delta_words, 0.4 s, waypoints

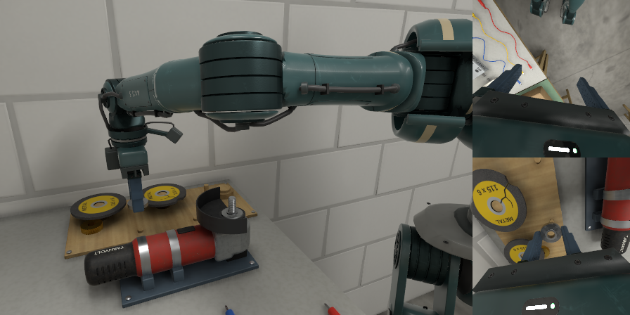R -200 290 553, 0 100 1, 40 1 -92, 39. L 427 25 131, 0 100 0, 94 0 -33, 110. Base. Camera 363, 0 34 94, 100 0 0

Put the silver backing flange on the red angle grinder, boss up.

R right 41 up 75 near 14 tipaway 0 close 10 L right 0 B500500500
